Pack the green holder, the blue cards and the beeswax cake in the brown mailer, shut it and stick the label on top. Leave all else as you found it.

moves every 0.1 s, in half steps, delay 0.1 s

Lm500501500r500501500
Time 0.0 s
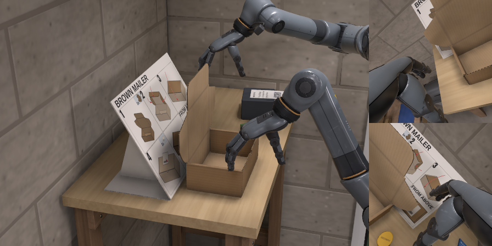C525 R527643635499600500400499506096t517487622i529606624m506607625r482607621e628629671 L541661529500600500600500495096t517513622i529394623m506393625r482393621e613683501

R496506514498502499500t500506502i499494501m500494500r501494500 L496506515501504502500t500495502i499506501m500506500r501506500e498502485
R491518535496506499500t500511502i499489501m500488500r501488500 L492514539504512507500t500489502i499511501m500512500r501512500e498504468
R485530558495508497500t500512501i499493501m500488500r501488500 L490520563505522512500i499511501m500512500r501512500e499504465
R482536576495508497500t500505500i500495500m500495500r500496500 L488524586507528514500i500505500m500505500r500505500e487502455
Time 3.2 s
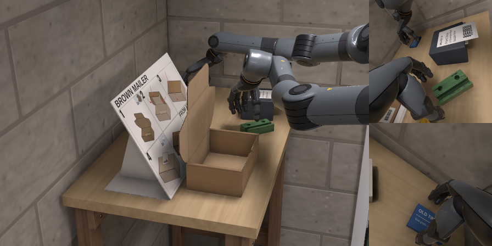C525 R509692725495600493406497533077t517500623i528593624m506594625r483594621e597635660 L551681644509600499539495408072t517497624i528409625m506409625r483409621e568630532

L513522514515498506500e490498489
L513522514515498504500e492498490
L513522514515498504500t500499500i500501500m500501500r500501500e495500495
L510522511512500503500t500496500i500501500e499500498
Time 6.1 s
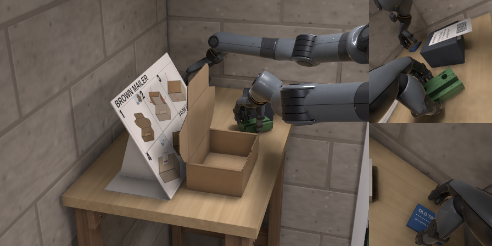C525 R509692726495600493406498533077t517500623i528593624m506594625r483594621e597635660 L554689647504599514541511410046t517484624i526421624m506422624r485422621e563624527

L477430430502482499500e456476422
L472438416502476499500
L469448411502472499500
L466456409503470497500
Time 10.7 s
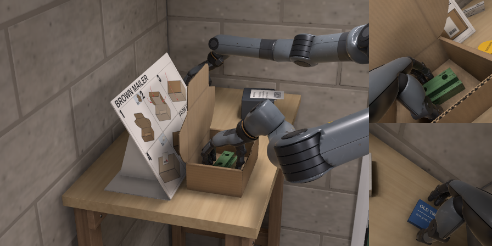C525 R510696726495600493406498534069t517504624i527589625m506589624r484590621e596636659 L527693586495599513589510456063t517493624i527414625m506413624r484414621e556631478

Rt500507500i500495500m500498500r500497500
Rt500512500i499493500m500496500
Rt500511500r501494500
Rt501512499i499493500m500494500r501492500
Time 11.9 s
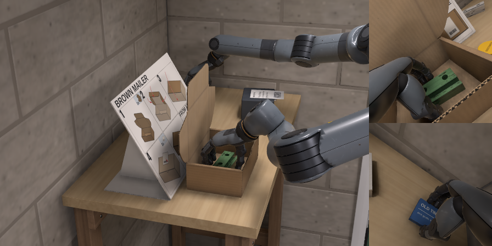C525 R511694726495600493406498534051t516514623i527581625m506582625r484582621e598636660 L527691586495599513589510456063t517493624i527414625m506413624r484414621e556631478

R492434469498500499500 L498426475
R486432441497500497500 L495416455500498500500e497444454
R485446415 L492424434498496499500e505446439
R488460402497498497500 L489440415496496499500e518456424
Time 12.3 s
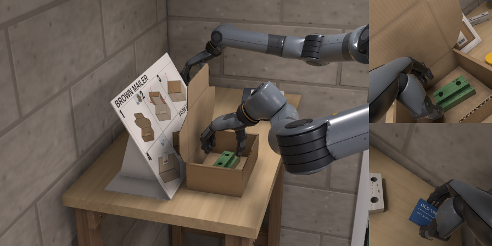C525 R508681715496600492406499534051t516514623i527581625m506582625r484582621e609637664 L526675577495599513590511458063t517493624i527414625m506413624r484414621e556621468

R491460399t502513499 L486458401496496499500e528460414
R493448401 L486472395496496499500e540466409
R496446404498500499500 L482484392497496495500e547470415
R495448406 L476490393498496493500e552466420
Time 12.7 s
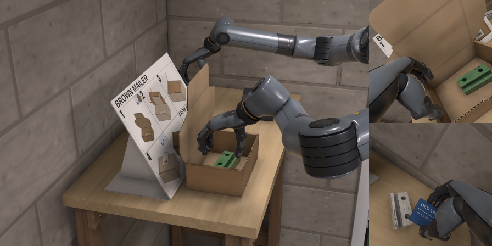C525 R507671694498600491406501533051t517514624i527581625m506581625r484582621e617638667 L523668555496599511591508460063t517493624i527414625m506413624r484414621e565613449

R497460415 L469490397498496493500e553464429
R498468429 L460488399498498493500e555462440
R500482459 L459488403e555466446
R500492485 L464484406499498498500e552466458
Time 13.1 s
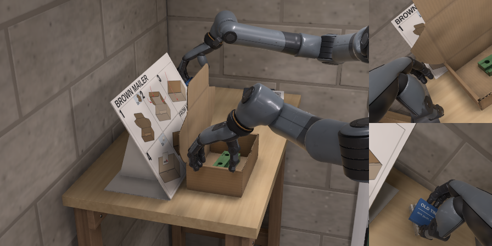C525 R507664679498600491406501533051t517514624i527581625m506581625r484582621e619637667 L516666533499600510592504461063t517493624i527414625m506413624r484414621e577606436

L473486412497498497500
L477488428497498497500
L486494457
R500500500498500499500 L496500484
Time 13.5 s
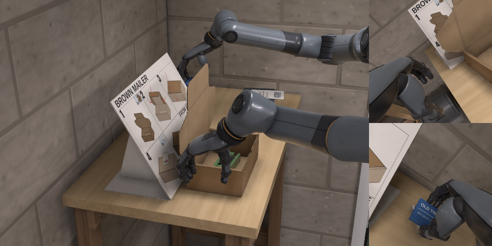C525 R507664679498600490406501533051t517514624i527581625m506581625r484582621e618638667 L511664518501600509593502463063t517493624i527414625m506413624r484414621e585601430

hold
hold
hold
B492500498
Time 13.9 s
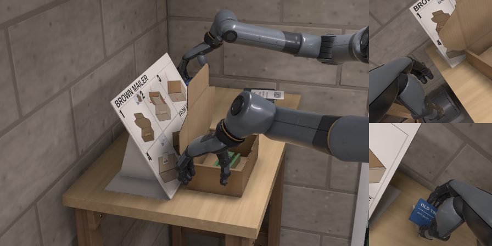C525 R507664679498599490406502533051t517514624i527581625m506581625r484582621e618638667 L511664518501600508593502463063t517493624i527414625m506413624r484414621e585601430

B478500495
B462500491
B452501489
B447501487
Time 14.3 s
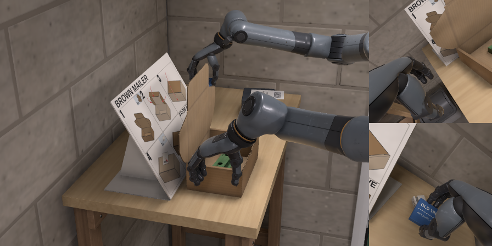C525 R523664681498599490406502535051t517514624i527581625m506582625r484582621e635638667 L524664520502600508592502461063t517493624i527414625m506413624r484414621e597601430

B449501488
B458500492
B471500495
hold
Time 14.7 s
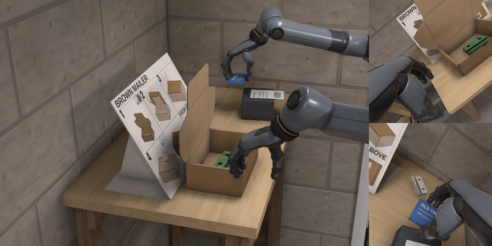C525 R547663683497599490407501538051t517514624i527581625m506581625r484582621e657638666 L544663522501600508591502458063t517493624i527414625m506413624r484414621e612601431

hold
hold
hold
hold
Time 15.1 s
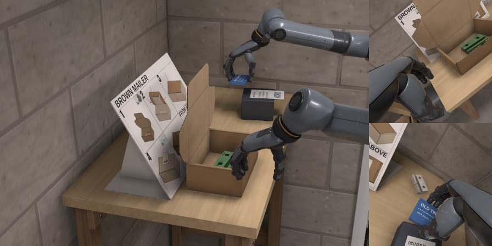C525 R546664684498599490408502538051t517514624i527581625m506582625r484582621e657638666 L542664522502600508591502458063t517493624i527414625m506413624r484414621e612601431

hold
R501476490
R496460476
R495470447502498501500
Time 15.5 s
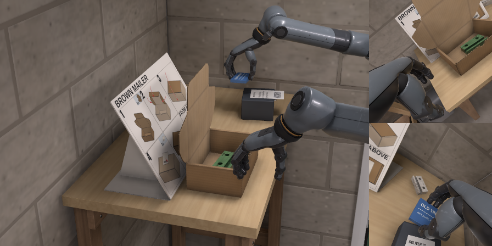C525 R546660681498599490408502538051t517514624i527581625m506581625r484582621e657636666 L543664522502600508591502458063t517493624i527414625m506413624r484414621e612601431

R495494416501496502500
R495516401501496502500
R493528401500496500500
R489530400500496500500
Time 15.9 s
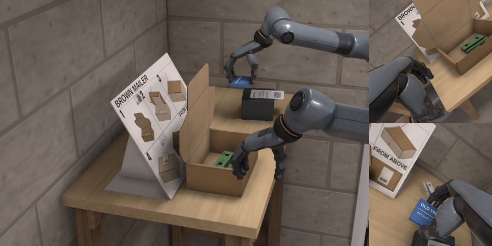C525 R545662662497600491407500536051t517514624i527581625m506581625r484582621e657640665 L543664522501600508591502458063t517493624i527414625m506413624r484414621e612601431

R487524399t503513498r499499500
R488514396500496500500
R488506394
R492502395499496502500
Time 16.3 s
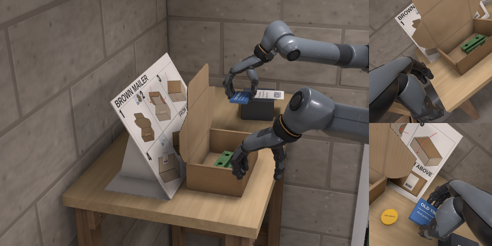C525 R543665640497600492406500534050t518514623i527581625m506582625r484582621e651645661 L543664522502600508591502458063t517493624i527414625m506413624r484414621e612601431

R496500396t500512499r499499500
R500502397
R500506395502498501500e459514475
R494510395501498502500e454514471
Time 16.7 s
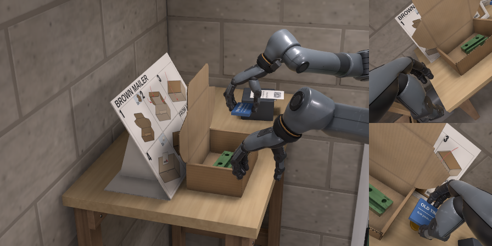C525 R542666617496600492405499532051t517514624i527581625m506581625r484582621e643649656 L543664522502600508591502458063t517493624i527414625m506413624r484414621e612601431

R483510398
R466514407499498502500
R450522415
R444538430
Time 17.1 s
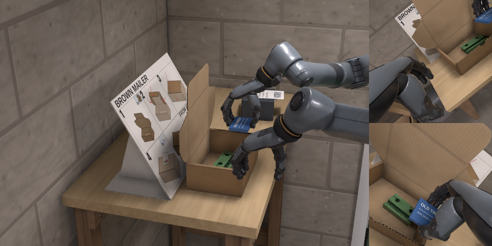C525 R536670597495600493405498531051t517514624i527581625m506581625r484582621e630652646 L543664522501600508591502458063t517493624i527414625m506413624r484414621e612601431

R448554445
R463564466499498502500
R479562484
R493552496
